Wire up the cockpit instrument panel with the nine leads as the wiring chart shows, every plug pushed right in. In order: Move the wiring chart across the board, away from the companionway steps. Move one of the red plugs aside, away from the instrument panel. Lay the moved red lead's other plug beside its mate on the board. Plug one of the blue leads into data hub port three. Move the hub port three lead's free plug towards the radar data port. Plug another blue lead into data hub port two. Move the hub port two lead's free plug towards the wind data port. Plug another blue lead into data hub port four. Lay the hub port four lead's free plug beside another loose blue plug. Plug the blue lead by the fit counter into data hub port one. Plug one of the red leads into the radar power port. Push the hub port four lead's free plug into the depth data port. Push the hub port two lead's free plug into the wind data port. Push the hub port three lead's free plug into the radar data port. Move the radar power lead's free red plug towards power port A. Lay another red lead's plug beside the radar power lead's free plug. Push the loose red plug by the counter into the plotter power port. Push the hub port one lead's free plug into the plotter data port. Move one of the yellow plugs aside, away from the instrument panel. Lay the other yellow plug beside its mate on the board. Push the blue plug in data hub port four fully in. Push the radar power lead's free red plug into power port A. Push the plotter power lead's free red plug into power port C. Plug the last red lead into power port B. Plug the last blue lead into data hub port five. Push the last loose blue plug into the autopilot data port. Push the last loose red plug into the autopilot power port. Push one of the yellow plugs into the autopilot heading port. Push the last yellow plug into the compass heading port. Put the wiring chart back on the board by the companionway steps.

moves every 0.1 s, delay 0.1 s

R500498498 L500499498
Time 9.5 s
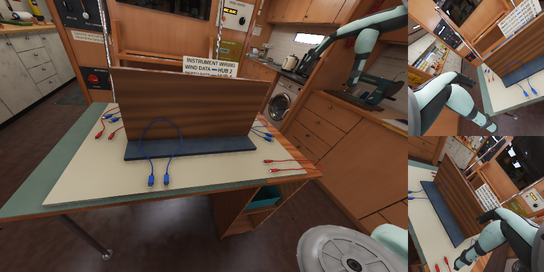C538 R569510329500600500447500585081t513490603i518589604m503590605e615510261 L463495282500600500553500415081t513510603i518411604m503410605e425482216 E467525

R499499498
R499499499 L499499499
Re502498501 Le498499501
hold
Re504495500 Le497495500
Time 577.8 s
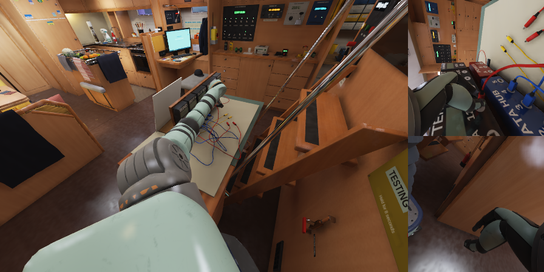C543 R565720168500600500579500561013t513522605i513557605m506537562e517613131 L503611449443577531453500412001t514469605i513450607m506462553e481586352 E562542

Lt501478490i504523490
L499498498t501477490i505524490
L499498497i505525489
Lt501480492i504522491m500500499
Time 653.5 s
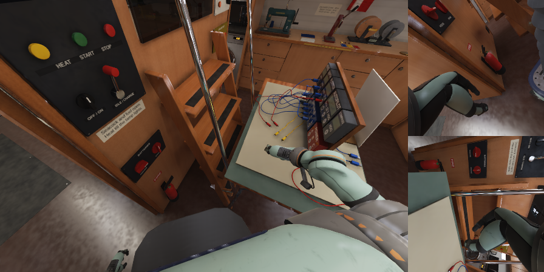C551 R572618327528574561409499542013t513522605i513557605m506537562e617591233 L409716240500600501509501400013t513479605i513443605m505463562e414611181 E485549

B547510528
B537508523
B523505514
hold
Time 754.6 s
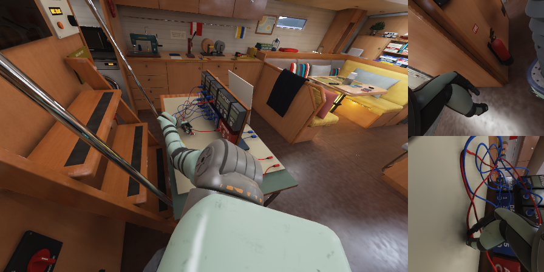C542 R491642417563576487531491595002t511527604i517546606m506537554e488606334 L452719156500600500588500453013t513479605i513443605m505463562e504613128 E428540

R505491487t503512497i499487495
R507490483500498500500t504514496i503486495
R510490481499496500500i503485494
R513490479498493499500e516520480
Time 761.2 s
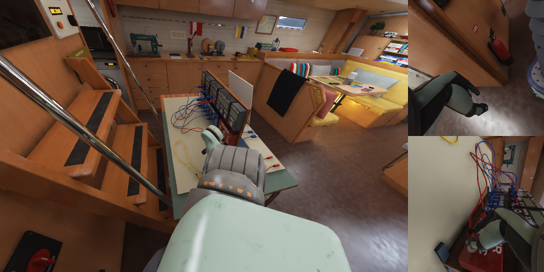C542 R534627384562576520470500595003t512526605i514546606m506538553e535628294 L451719155500600500588500453013t513479605i513443605m505463562e504613128 E428540

hold
hold
hold
hold
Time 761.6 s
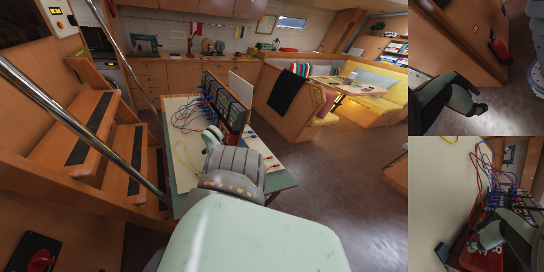C542 R534627384562576520470500595003t510526605i514546606m506538553e535628294 L451719155500600500588500453013t513479605i513443605m505463562e504613128 E428540

hold
R500499500500500498500
R501499500501500496500
R502498500502500495500
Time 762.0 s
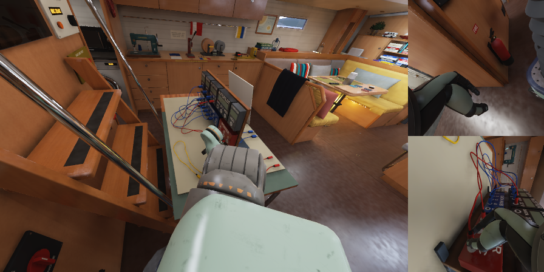C542 R534627384564575520470500595003t509526605i514546606m506538553e535628294 L451719155500600500588500453013t513479605i513443605m505463562e504613128 E428540

R503499500502500495500
R503499501
R504499501
R504499501e507498501
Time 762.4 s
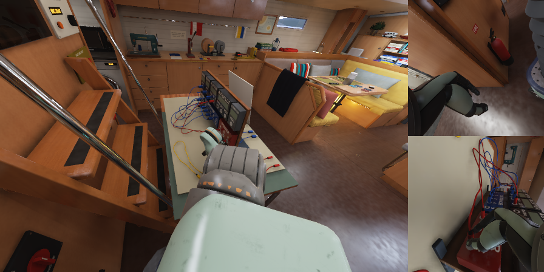C542 R535626384568571521470500595003t509526605i514546606m506538553e537628293 L451719155500600500588500453013t513479605i513443605m505463562e504613128 E428540

R503498501t500511497
Rt500513496i502487495
Rt500514496i502485494
Rt501516495i503484493
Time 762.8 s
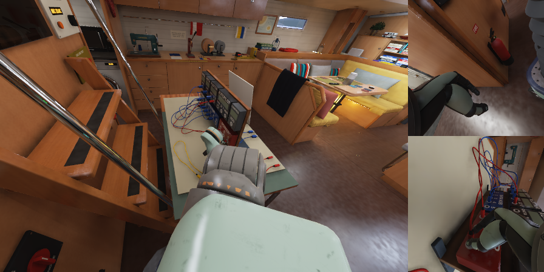C542 R536626384568571522470500595003t509526605i514545606m506538553e539627294 L452719156500600500588500453013t513479605i513443605m505463562e504613128 E428540

Rt501518494i503483492
Rt502520493i504481491
Rt502521493
R501500501i502482492
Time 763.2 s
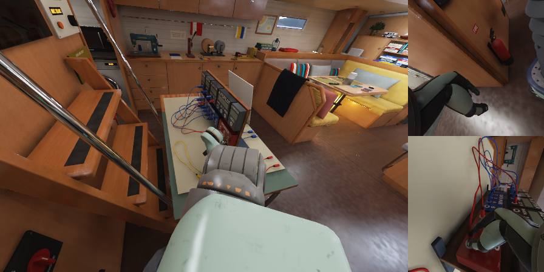C542 R536626384568571521470500595003t508526604i514544605m506538553e539627294 L452719156500600500588500453013t513479605i513443605m505463562e504613129 E428540

Rt504520493
hold
hold
hold
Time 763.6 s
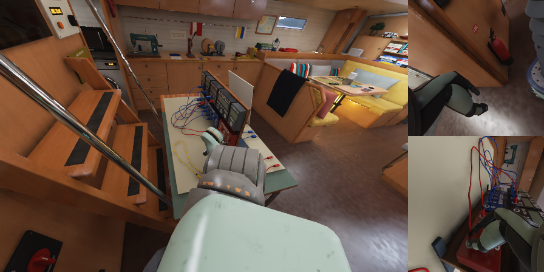C542 R536626384568570521470500595002t507526604i515544606m506538553e539627294 L452719156500600500589500453013t513479605i513443605m505463562e504613129 E428540

R500500502t504522492i502480490
R499501503t505524491i503479489
Ri503478489
hold
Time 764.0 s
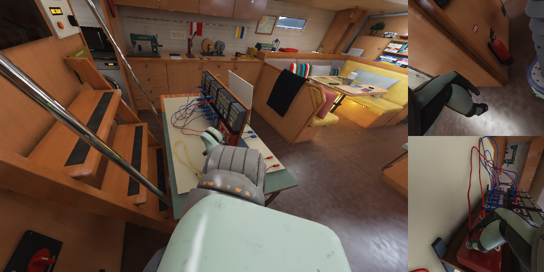C542 R536627385568570521470500595002t507526604i514544606m506538553e538627294 L452719156500600500589500453013t513479605i513443605m505463562e504613129 E428540

R502500502
R503500503
R505500503
R506501503
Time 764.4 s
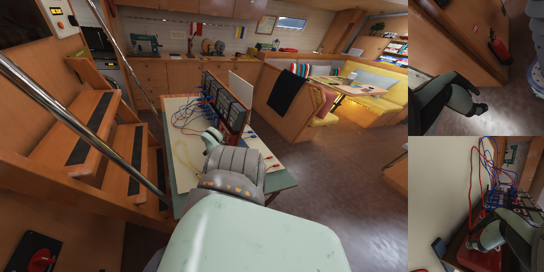C542 R537627385568570521470500595002t508526604i514544606m506538553e539627294 L452720156500600500589500453013t513479605i513443605m505463562e505613129 E428540

hold
hold
R504500503
hold
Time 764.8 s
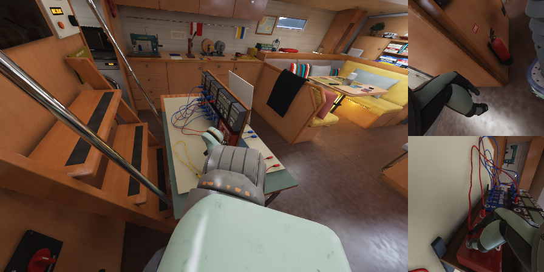C542 R537627385568570521470500595002t508526604i514544606m506538553e540627294 L452720156500600500589500453013t513478605i513443605m505463562e505613129 E428540

hold
hold
R504501503t506534484i506469481
R505501504t508539479i508465475
R505501504t508540478i508464474
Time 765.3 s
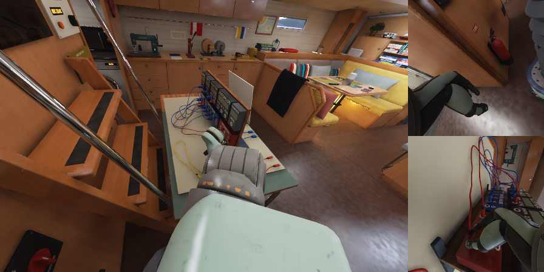C542 R537627385568571521470500595002t508526604i514544606m506538553e540627295 L452720156500600500589500453013t513479605i513443605m505463562e505613129 E428540

R505502505
hold
hold
hold
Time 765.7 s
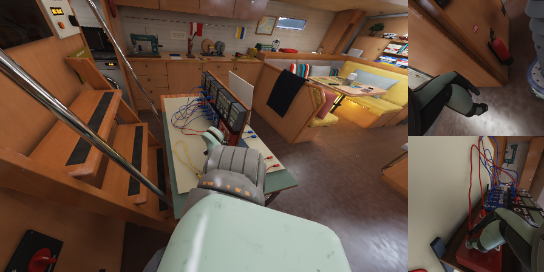C541 R538627386568570521470500595002t508526604i514543605m506538553e540627295 L452720156500600500589500453013t513479605i513443605m505463562e505613129 E428540

R504502503t508537481i507468478
R502502503t508535483i506470480
R501502503t508533485i506471482
R501501502t508532486i506472483
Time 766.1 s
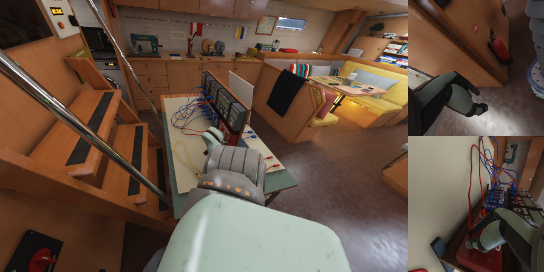C541 R537627386568570521470500596002t507526604i514543605m506538553e539627295 L452720156500600500589500453013t513479605i513443605m505463562e505613129 E428540

R501501502t507531486i505473484
hold
Rt508530487i505474485
hold
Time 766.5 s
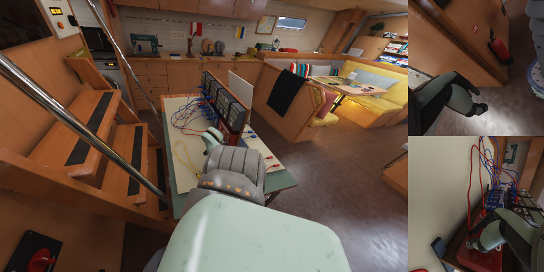C542 R537627385568570521470500595002t507526604i514543605m506538553e539627295 L452720156500600500589500453013t513479605i513443605m505463562e504613129 E428540

hold
R500500501t507525491i504478489
R500499500500500500500t505518494i502485493
Rt502506499i501494498
Rt500499500i500499500
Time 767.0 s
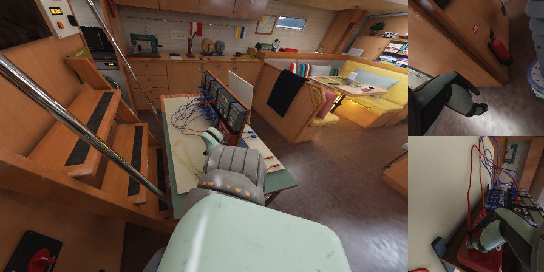C542 R537627385568570521470500596002t507526604i515544606m506538553e539627294 L451719156500600500588500453013t513478605i513443605m505463562e504613129 E428540

Rt499498500i499500500
Rt499498499i499501499
Rt500498499i499501499
Rt501496500i499508499m500500501
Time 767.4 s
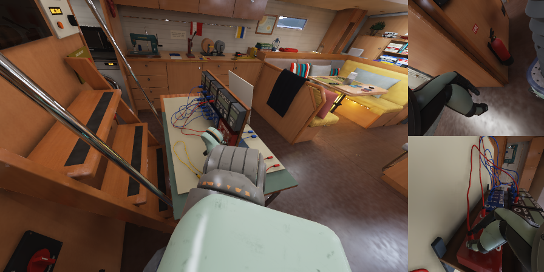C542 R537627385568570521470500595005t507523604i514545606m506538553e539627294 L452719155500600500588500453013t513479605i513443605m505463562e504613128 E428540

Rt504495500i498516499m500499505
Rt506497501i499513498m500500505
Rt504501500i499506499m500500503
Rt503504500i500499500m500498504
